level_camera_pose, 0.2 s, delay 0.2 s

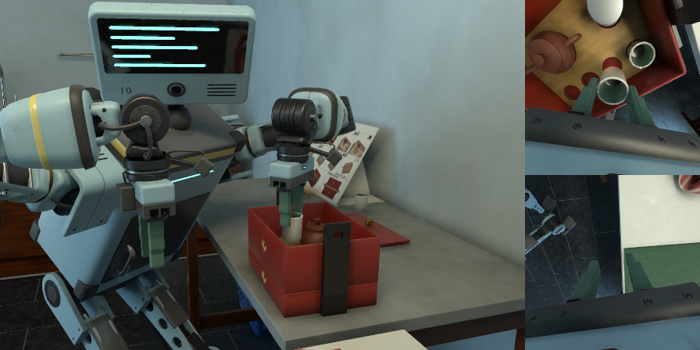R -167 288 719, 1 100 -1, 46 -1 -89, 41. L 62 311 983, 0 100 0, -50 0 -87, 43. Base. Camera 479, 0 22 98, 100 -1 0
R458572430501600499546499411041 L515578496500600500450500413043 B500500500

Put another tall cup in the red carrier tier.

L515578496500600500450500413040
